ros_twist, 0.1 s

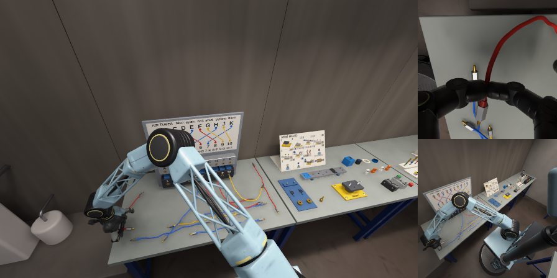R 523 581 109, 11 -4 -99, 99 -1 11, 0, tips 0 -11 157, 30 95 176, 0 7 159, -30 95 176. Base. Head -9 36. Camera 26 191 1010, 80 -12 -58, -15 -99 0

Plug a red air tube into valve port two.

twist: {linear: {x: 0.057, y: -0.066, z: 0.008}, angular: {x: 0.01, y: -0.16, z: 1.41}}
gripper: {position: 0.001}
thumb: {thumb_x: 0.000, thumb_y: 0.000, thumb_z: 0.000}
index: {index_x: 0.000, index_y: 0.000, index_z: 0.000}
middle: {middle_x: 0.000, middle_y: 0.000, middle_z: 0.000}
ring: {ring_x: 0.000, ring_y: 0.000, ring_z: 0.000}
cmd_vel: {linear: {x: 0.000, y: 0.000}, angular: {z: 0.00}}
head: {pan: 0.00, tilt: 0.00}
